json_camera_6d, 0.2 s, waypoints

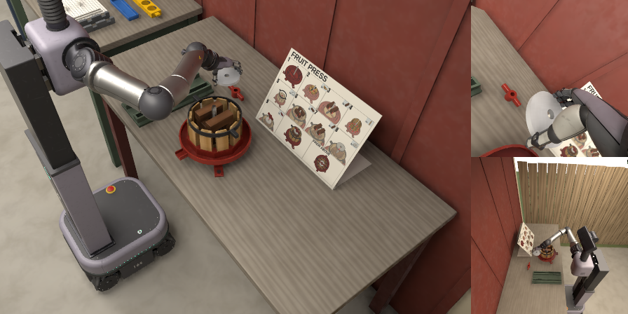R -40 -280 1608, 8 59 80, 79 -53 32, 81, tips 12 0 106, 18 97 99, 3 97 101, -11 94 99. Base. Camera 1245, 0 -64 -77
{"arm": {"position": [-0.040, -0.280, 1.608], "rotation": [-0.612, -0.606, 0.508, 0.787, -0.530, 0.316], "gripper": 0.081, "thumb": [0.012, 0.000, 0.106], "index": [0.018, 0.097, 0.099], "middle": [0.003, 0.097, 0.101], "ring": [-0.011, 0.094, 0.099]}, "base": [0.000, 0.000, 0.000]}

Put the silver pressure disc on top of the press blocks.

{"arm": {"position": [-0.067, -0.229, 1.511], "rotation": [-0.618, -0.603, 0.505, 0.783, -0.532, 0.322], "gripper": 0.068, "thumb": [0.013, 0.031, 0.105], "index": [0.017, 0.078, 0.104], "middle": [0.003, 0.086, 0.103], "ring": [-0.010, 0.093, 0.100]}, "base": [0.000, 0.001, 0.000]}
